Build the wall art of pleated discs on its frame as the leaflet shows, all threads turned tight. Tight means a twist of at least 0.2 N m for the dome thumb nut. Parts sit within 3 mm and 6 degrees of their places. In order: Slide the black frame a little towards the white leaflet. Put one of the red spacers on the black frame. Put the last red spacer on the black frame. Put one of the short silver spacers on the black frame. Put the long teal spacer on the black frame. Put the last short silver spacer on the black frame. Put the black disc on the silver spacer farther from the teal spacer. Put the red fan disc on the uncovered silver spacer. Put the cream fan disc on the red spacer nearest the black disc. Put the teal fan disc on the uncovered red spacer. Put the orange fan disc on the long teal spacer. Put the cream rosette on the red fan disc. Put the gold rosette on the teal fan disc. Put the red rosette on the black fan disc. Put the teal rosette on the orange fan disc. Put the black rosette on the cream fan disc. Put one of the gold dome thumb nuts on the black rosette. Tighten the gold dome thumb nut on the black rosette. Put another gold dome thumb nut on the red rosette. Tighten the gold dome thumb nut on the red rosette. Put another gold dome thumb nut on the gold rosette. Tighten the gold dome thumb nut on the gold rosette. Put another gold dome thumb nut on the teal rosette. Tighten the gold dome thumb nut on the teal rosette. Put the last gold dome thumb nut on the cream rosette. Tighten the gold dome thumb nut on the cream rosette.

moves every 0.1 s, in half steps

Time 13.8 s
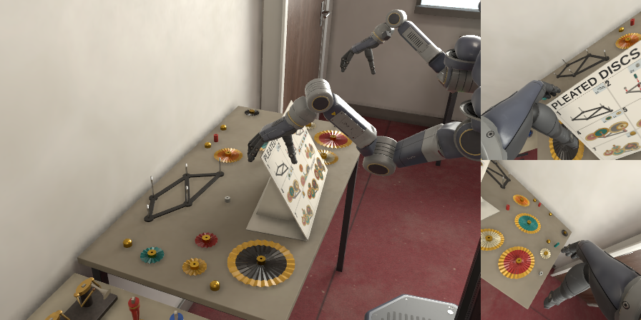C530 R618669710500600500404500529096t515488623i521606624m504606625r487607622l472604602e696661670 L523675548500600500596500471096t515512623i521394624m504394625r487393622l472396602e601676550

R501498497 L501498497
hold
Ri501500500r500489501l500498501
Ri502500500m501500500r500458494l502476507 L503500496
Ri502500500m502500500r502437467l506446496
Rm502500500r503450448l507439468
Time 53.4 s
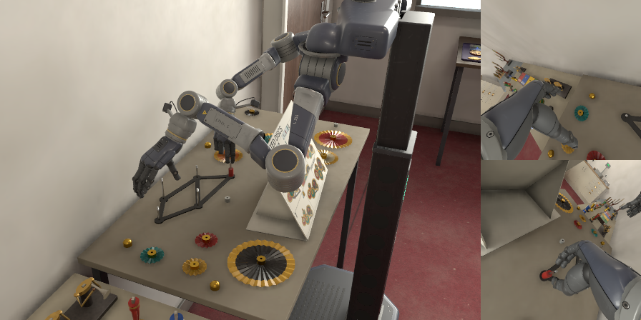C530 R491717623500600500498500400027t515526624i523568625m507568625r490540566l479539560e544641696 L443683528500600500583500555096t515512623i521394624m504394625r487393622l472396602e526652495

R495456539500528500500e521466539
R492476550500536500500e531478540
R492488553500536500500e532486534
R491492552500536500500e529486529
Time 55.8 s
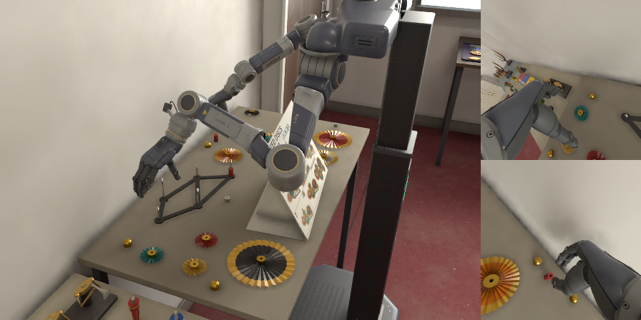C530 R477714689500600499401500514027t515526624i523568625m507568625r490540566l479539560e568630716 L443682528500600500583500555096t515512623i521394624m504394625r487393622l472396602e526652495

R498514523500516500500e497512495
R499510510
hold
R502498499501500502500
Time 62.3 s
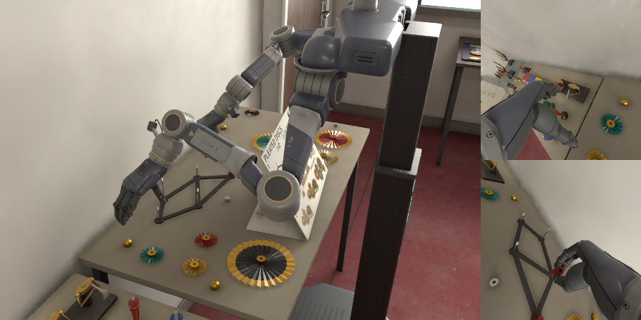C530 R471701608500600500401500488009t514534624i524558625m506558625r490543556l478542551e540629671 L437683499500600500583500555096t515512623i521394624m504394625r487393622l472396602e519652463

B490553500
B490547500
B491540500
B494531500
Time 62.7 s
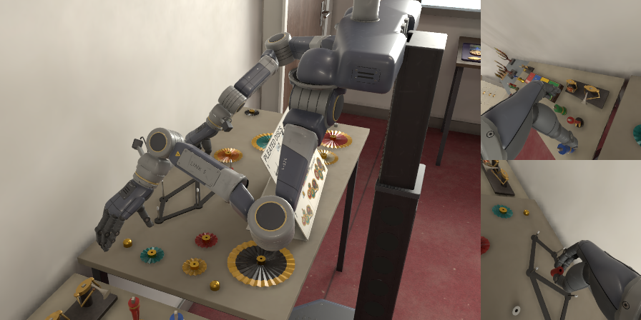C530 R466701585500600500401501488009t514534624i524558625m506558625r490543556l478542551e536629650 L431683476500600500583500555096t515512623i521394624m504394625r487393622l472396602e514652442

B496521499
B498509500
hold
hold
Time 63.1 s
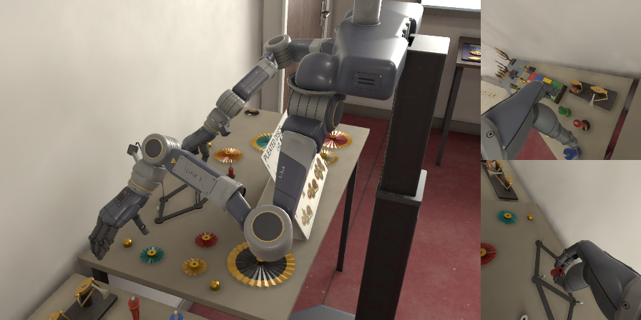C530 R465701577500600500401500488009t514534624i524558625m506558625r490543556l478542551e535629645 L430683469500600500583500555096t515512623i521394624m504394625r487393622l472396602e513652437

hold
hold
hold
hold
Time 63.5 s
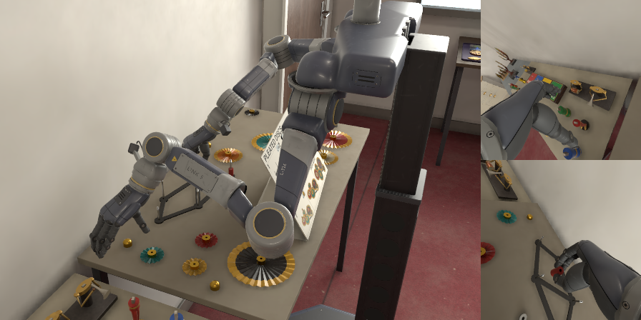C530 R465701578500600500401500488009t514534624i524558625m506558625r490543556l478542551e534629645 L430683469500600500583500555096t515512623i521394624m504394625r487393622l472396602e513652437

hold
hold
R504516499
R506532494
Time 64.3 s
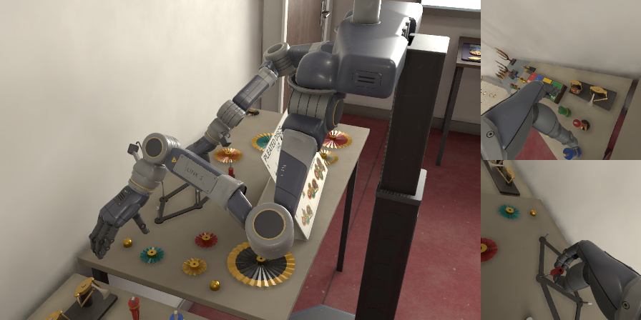C530 R465710577500600500401500488009t514534624i524558625m506558625r490543556l478542551e535635643 L430683469500600500583500555096t515512623i521394624m504394625r487393622l472396602e513652437

hold
Rt502511497i499493498m501496499
R503500501
R503504498
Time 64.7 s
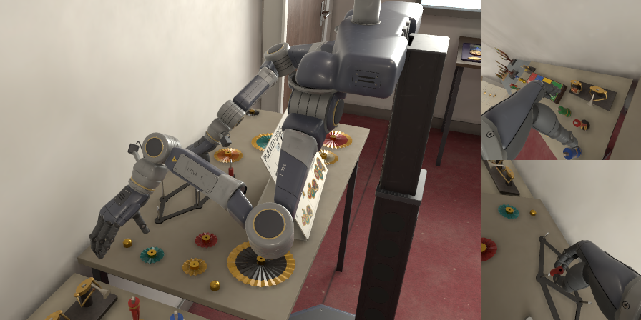C530 R465710577500600500401500488009t515534624i524558625m507558626r490543556l478542551e535635643 L430683469500600500583500555096t515512623i521394624m504394625r487393622l472396602e513652437

R502508496501500502500
R502508499 L503498501
R503508501e499502498
R503508501e495498496
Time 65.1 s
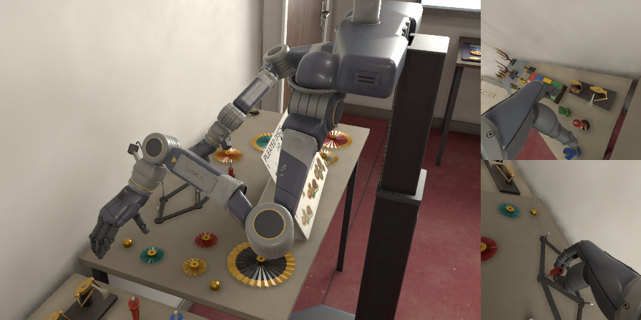C530 R465712576500600500401500488009t515534624i524558625m507558626r490543556l478542551e534636642 L430683469500600500583500555096t515512623i521394624m504394625r487393622l472396602e513652437

R501508502
R501506502
R503506501
R504508502
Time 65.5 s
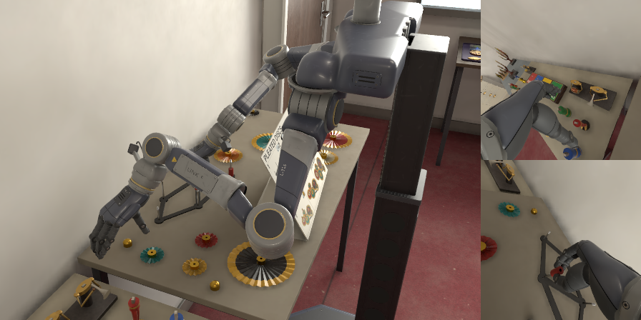C530 R465713576499600500401500488009t515534624i524558625m507558625r490543556l478542551e534637642 L430682469500600500583500555096t515512623i521394624m504394625r487393622l472396602e513652437

R504512502
R502498503t503511497
hold
hold
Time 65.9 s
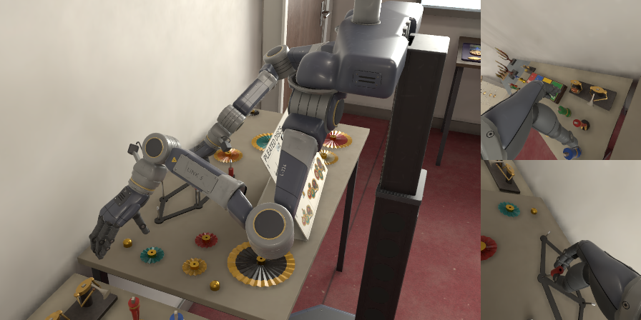C530 R465713576500600500401500488009t515534624i524558625m507558626r490543556l478542551e534637642 L430683469500600500583500555096t515512623i521394624m504394625r487393622l472396602e513652437

hold
R504498499
hold
R503494501
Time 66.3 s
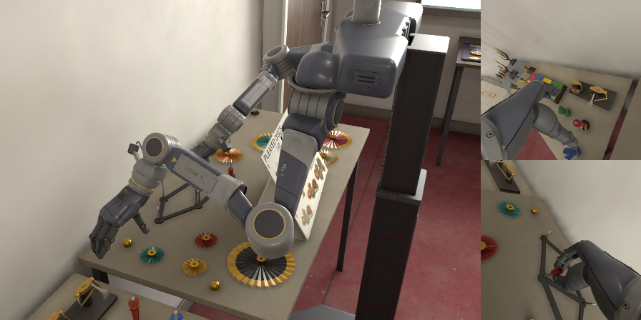C530 R465713576500600500401500488009t516534624i524558625m507558626r490543556l478542551e534637642 L430682469500600500583500555096t515512623i521394624m504394625r487393622l472396602e513652437

R503486501
R503482501
hold
hold
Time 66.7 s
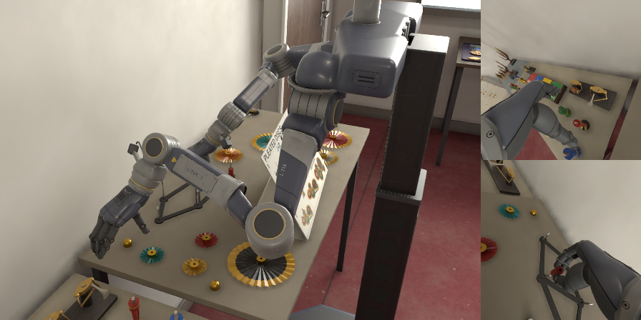C530 R465711576500600500401500488009t516534624i524558625m507558626r490543556l478542551e534636642 L430683469500600500583500555096t515512623i521394624m504394625r487393622l472396602e513652437

hold
hold
R502504503
R502508503497500499500
R502508503
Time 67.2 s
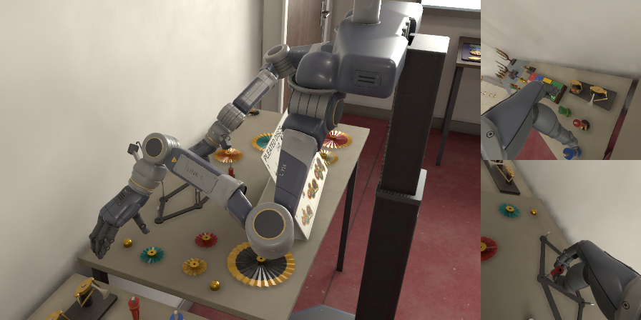C530 R465712577500600500401500488009t516534624i524558625m507558626r490543556l478542551e535636642 L430683469500600500583500555096t515512623i521394624m504394625r487393622l472396602e513652437

R503506501500500500500
R503506501
R503506501
R503508501
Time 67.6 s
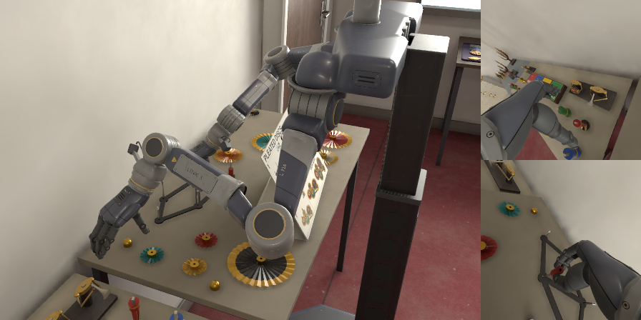C530 R465714577500600500401500488009t516534624i524558625m507558626r490543556l478542551e535637642 L430683469500600500583500555096t515512623i521394624m504394625r487393622l472396602e513652437

R503510501
R503510501
R503510501
R503510501
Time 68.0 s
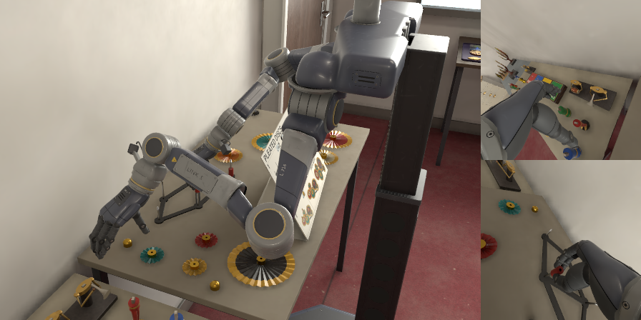C530 R465716577500600500401500488009t516534624i524558625m507558626r490543556l478542551e535639641 L430683469500600500583500555096t515512623i521394624m504394625r487393622l472396602e513652437

R503510501
R503510501e498502497
R503510501e498502497
R503508501e498502497
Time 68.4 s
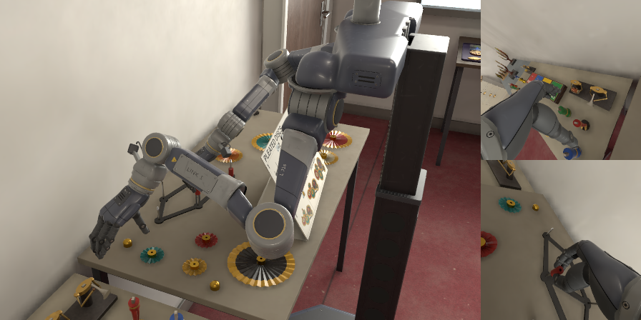C530 R465718577500600500401500488009t516534624i524558625m507558626r490543556l478542551e535640641 L430683469500600500583500555096t515512623i521394624m504394625r487393622l472396602e513652437

R503510501
R503510501
R503510501
R503510501
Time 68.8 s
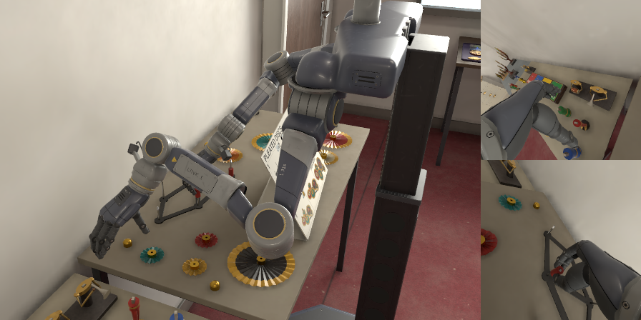C530 R465721577500600500401500488009t516534624i524558625m507558626r490543556l478542551e535641640 L430683469500600500583500555096t515512623i521394624m504394625r487393622l472396602e513652437

R503510501
R503510501
R503508501
R503508501
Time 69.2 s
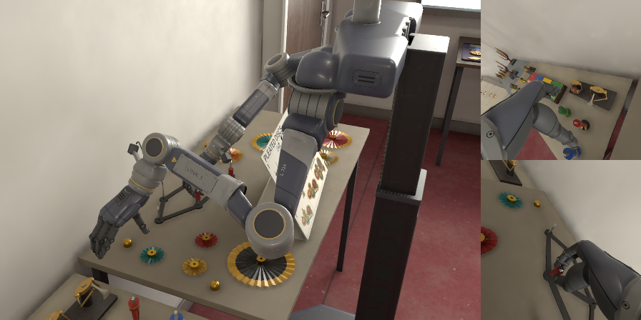C530 R465723577500600500401500488009t516534624i524558625m507558626r490543556l478542551e536643639 L430683469500600500583500555096t515512623i521394624m504394625r487393622l472396602e513652437

R503510501
R503510501
R503510501
R503510501
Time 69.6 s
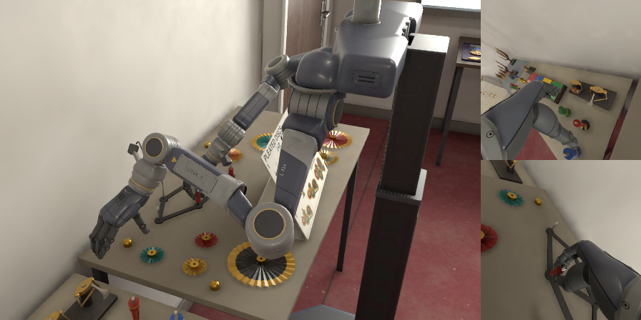C530 R465726577500600500401500488009t516534624i524558625m507558626r490543556l478542551e536644639 L430683469500600500583500555096t515512623i521394624m504394625r487393622l472396602e513652437

R503510501
R503510501
R503510501
R503510501
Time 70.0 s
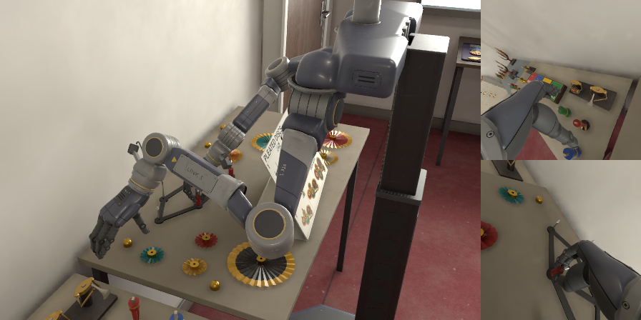C530 R465728577500600500401500488009t516534624i524558625m507558626r490543556l478542551e536646638 L430683469500600500583500555096t515512623i521394624m504394625r487393622l472396602e513652437

R503508501
R503506501
hold
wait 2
Rt501506498i499496499m500498499
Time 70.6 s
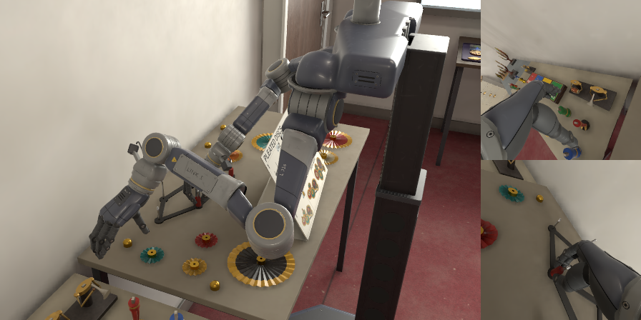C530 R465730577500600500401500488009t516534624i524558625m507558626r490543556l478542551e536647637 L430683469500600500583500555096t515512623i521394624m504394625r487393622l472396602e513652437

Rt500501500i500499500m500499500
Rt500499500i500501500m500501500
Rt500497500i500503500m500503500
Rt500497500i500504500m500504500
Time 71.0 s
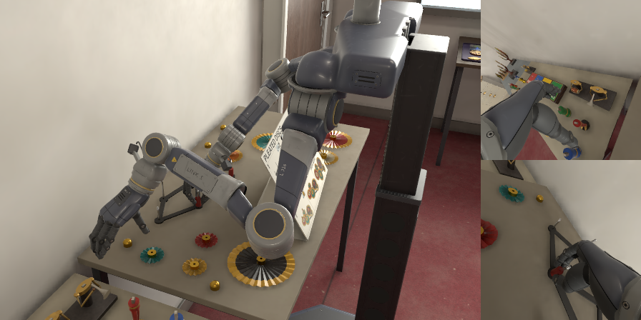C530 R465730577500600500401500488014t515531624i524560626m507560626r490543556l478542551e536647637 L430683469500600500583500555096t515512623i521394624m504394625r487393622l472396602e513652437

Rt500493500i500508500m500509500r500499502l500499501
Rt500495500r500499504l500499504
R501498502i499505500r500498507l500499503
Rl501499505
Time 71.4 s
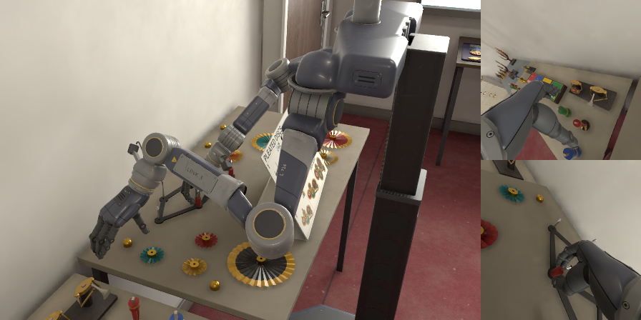C530 R465730577500600500401500488027t515526624i524567626m507568626r490541560l478540554e536647637 L430683469500600500583500555096t515512623i521394624m504394625r487393622l472396602e513652437

Rr500500502
Rr500500502l500500503
Rm499500500r500500502l500500502
R503490501e494488502
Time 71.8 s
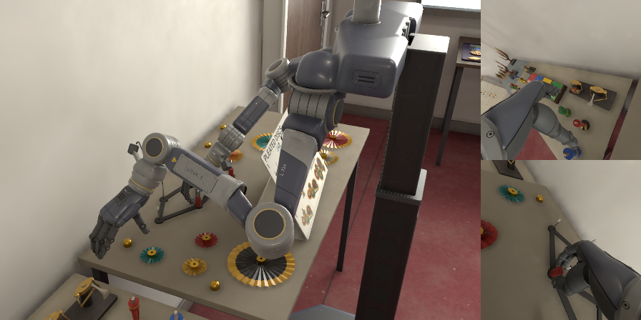C530 R465729577500600500401500488028t515526624i523568626m506568626r490541564l478540558e536647637 L430683469500600500583500555096t515512623i521394624m504394625r487393622l472396602e513652437

R503474501r500500502e493480507
R503452501l501500501e492472513
R503430501e493460519
R505412504500502500500e495452522
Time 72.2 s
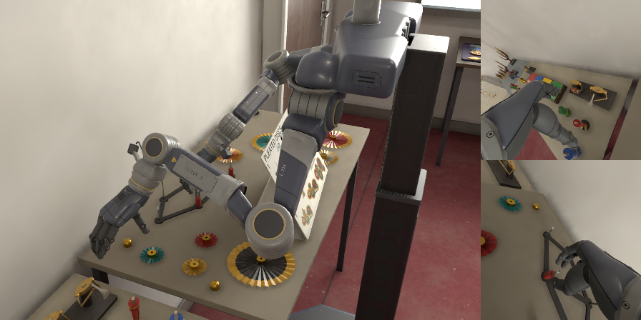C530 R465717577500600500401500488028t515526624i523568626m506568626r490541566l479540559e535641640 L430682469500600500583500555096t515512623i521394624m504394625r487393622l472396602e513652437

R512402514500506500500l500499501e503446529
R523400528500512500500e514446536
R536408543500520500500e529452541
R544422560500528500500e542464542
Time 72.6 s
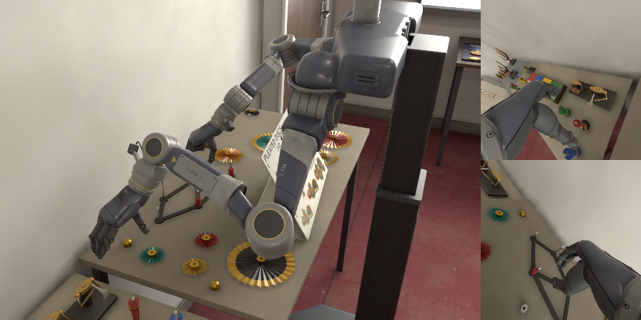C530 R469699582499600500400499497028t515526624i523568626m506568626r490541566l479539560e539629648 L430683469500600500583500555096t515512623i521394624m504394625r487393622l472396602e513652437

R551434570499532498500e551472541
R554444575499536498500e554474539
R554454575500538500500e557478536
R552462576502538499500e556480530
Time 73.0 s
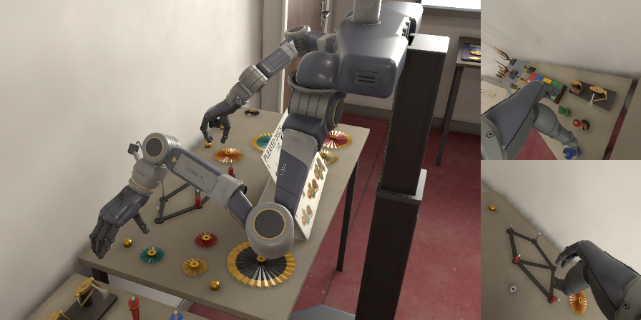C530 R482685600499600500404499527028t515526624i523568626m506568626r490541566l479539560e551624657 L430682469500600500583500555096t515512623i521394624m504394625r487393622l472396602e513652437

R551468574502538499500e555484526
R550472572500538500500e554486520
R551478570499538498500e555490519
R548480569499538498500e553488515
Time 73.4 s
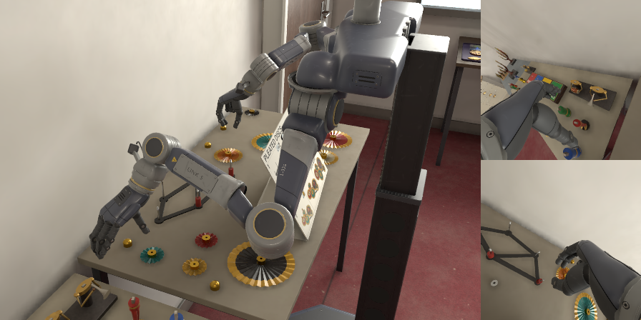C530 R491680614500600500414500551028t515526624i523568626m506568626r490541566l479539560e564621662 L430683469500600500583500555096t515512623i521394624m504394625r487393622l472396602e513652437

R547482567502536499500
R547484565502536499500
R547486565500538500500
R546488563500538500500e549494506
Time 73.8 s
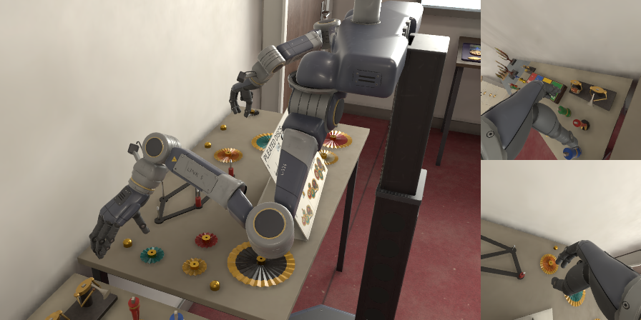C530 R501676629499600500432500573028t515526624i523568626m506568626r490541566l479539560e576620665 L430682469500600500583500555096t515512623i521394624m504394625r487393622l472396602e513652437

R545490561500538500500e543488503
R545492561502538499500
R547494560501536497500
R547494560500536500500
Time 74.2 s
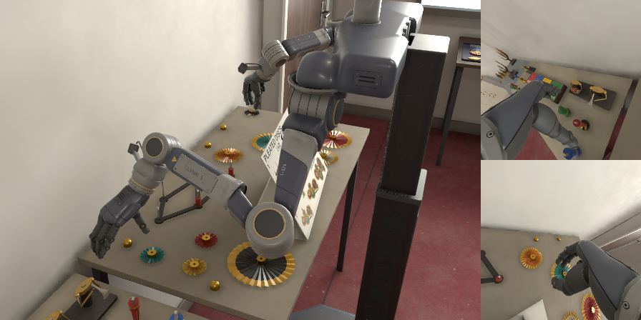C530 R512674644500600500458500591028t515526624i523568626m506568626r490541566l479539560e587618665 L430682469500600500583500555096t515512623i521394624m504394625r487393622l472396602e513652437

R547496560500538500500e544496498
R548498559500538500500
R547498557502538499500
R549500556500538500500
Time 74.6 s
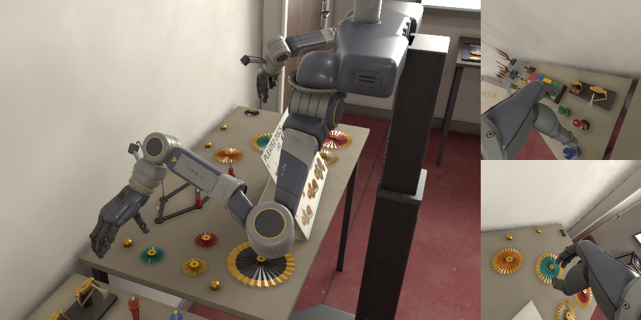C530 R522674657500600500486500599028t515526624i523568626m506568626r490541566l479539560e597619664 L430682469500600500583500555096t515512623i521394624m504394625r487393622l472396602e513652437

R549502556500536500500e538500492
R553504559502536499500e535496491
R555504557502538499500e532500491
R556506556500538500500e536506489
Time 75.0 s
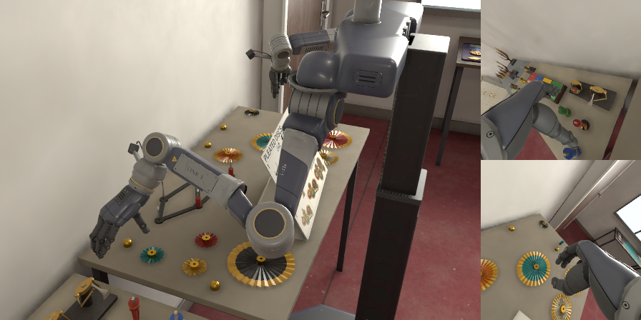C530 R534675670500600500515500599028t515526624i523568626m506568626r490541566l479539560e605619661 L430682469500600500583500555096t515512623i521394624m504394625r487393622l472396602e513652437

R559508557500538500500e537506487
R562510558500538500500e532506486
R563512556500536500500e529506486
R566516557500536500500e529504486
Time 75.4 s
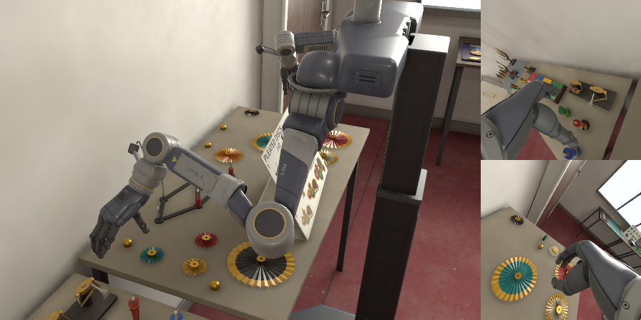C530 R546677681500600500539501592028t515526624i523568626m506568626r490541566l479539560e613620658 L430682469500600500583500555096t515512623i521394624m504394625r487393622l472396602e513652437

R572518558500538500500
R576520560502538499500
R579522563502536499500
R583526560500536500500e523508485
